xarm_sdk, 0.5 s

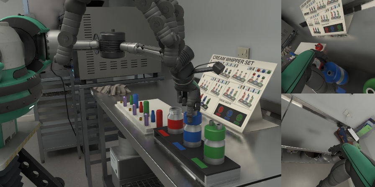R 339 -403 397, -1 0 -100, 98 -19 -1, 96, tips 15 -12 123, 21 106 124, 4 106 125, -13 107 122, -28 104 102. L 554 118 140, 1 0 -100, -42 -91 0, 62, tips 15 -8 125, 24 -86 125, 6 -86 125, -10 -40 66, -22 -39 59. Base. Camera 351 -692 426, 5 97 -25, 100 -6 -3
right.set_servo_cartesian([339.3, -403.5, 397.4, -179.6, 0.2, 79.0])
right.set_gripper_position(850)
right.move_thumb(15.0, -12.0, 123.1)
right.move_index(21.1, 105.6, 124.2)
right.move_middle(4.0, 106.3, 125.3)
right.move_ring(-12.5, 106.7, 121.6)
right.move_little(-28.1, 104.4, 102.2)
left.set_servo_cartesian([554.3, 118.1, 139.6, -179.8, -0.6, -24.8])
left.set_gripper_position(553)
left.move_thumb(15.0, -8.1, 124.5)
left.move_index(23.5, -85.5, 125.4)
left.move_middle(6.3, -85.5, 125.1)
left.move_ring(-10.0, -40.3, 66.0)
left.move_little(-21.7, -39.5, 59.2)
base.move(0.0, 0.0, 0.0)

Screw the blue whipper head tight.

right.set_servo_cartesian([339.2, -403.4, 397.5, -179.6, 0.2, 79.0])
left.set_servo_cartesian([554.7, 117.7, 139.3, -180.1, 0.3, -24.8])
left.set_gripper_position(444)
left.move_thumb(15.0, -14.3, 124.5)
left.move_index(23.5, -78.1, 125.4)
left.move_middle(6.3, -78.1, 125.1)
left.move_little(-21.8, -39.5, 58.6)
